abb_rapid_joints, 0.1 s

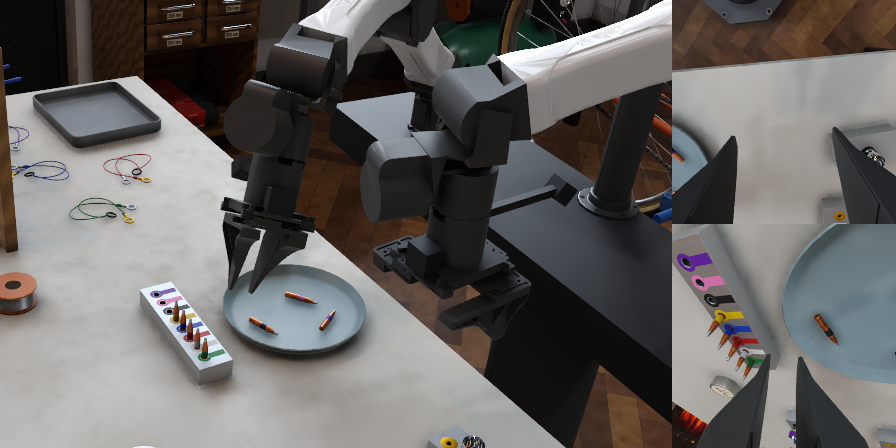R joints 32 53 51 47 85 -38, 550 -1 66, 36 34 -87, -91 35 -24, 21. L joints 14 27 81 75 88 18, 382 197 113, -6 -2 -100, -7 100 -1, 75. Camera 973 768 686, -49 -70 -52, -85 52 11
T_ROB_R: MoveAbsJ [32.5,53.2,50.8,46.8,84.5,-38.0], vmax, fine, tool0;
T_ROB_R: g_MoveTo 21.2;
T_ROB_L: MoveAbsJ [14.4,27.3,81.1,74.7,88.1,18.3], vmax, fine, tool0;
T_ROB_L: g_MoveTo 75.0;

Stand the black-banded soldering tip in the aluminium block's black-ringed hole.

T_ROB_R: MoveAbsJ [32.2,57.7,42.8,56.5,77.5,-52.5], vmax, fine, tool0;
